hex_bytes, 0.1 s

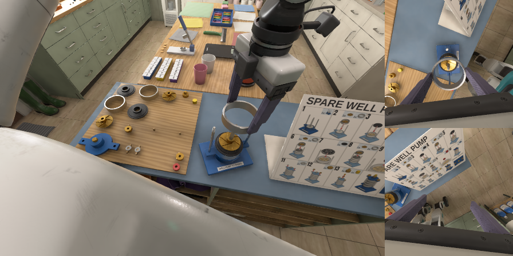R 481 156 40, 0 100 0, 62 0 -78, 128. L 127 289 254, 0 100 0, 32 0 -95, 95. Base. Head 23 54. Camera 1357, 0 81 58, 100 0 0

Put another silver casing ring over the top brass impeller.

80080080080080080000080280286680080080052F800800800800800
